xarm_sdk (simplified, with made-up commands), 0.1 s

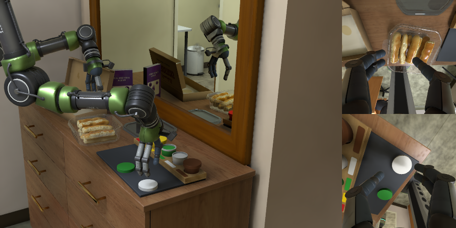R 397 -540 976, -2 -1 -100, -89 -46 3, 65, tips 0 -42 145, 12 41 146, -12 41 147. L 504 -33 1052, 0 -4 -100, -19 -98 4, 58, tips 0 38 146, 12 -37 146, -12 -37 147. Base. Camera -336 -1530 1588, 60 73 -34, 78 -63 2
right.set_servo_cartesian([397.4, -539.6, 976.3, 178.5, -0.1, -62.4])
right.set_gripper_position(438)
right.move_thumb(0.0, -41.5, 145.2)
right.move_index(11.5, 40.6, 146.4)
right.move_middle(-11.5, 40.5, 146.5)
left.set_servo_cartesian([503.5, -32.6, 1052.1, 177.9, -0.1, -10.7])
left.set_gripper_position(391)
left.move_thumb(0.0, 38.2, 145.6)
left.move_index(11.5, -36.6, 146.5)
left.move_middle(-11.5, -37.3, 146.9)
base.move(0.0, 0.0, 0.0)

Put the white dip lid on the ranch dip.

right.set_servo_cartesian([387.3, -541.5, 973.9, 178.3, 0.0, -62.3])
right.set_gripper_position(442)
right.move_thumb(0.0, -41.9, 145.2)
right.move_index(11.5, 41.0, 146.4)
right.move_middle(-11.5, 41.0, 146.5)
left.set_servo_cartesian([504.1, -32.7, 1052.0, 177.9, -0.1, -10.7])
left.set_gripper_position(393)
left.move_thumb(0.0, 38.8, 145.6)
left.move_middle(-11.5, -37.9, 146.8)
base.move(0.0, 0.1, 0.0)
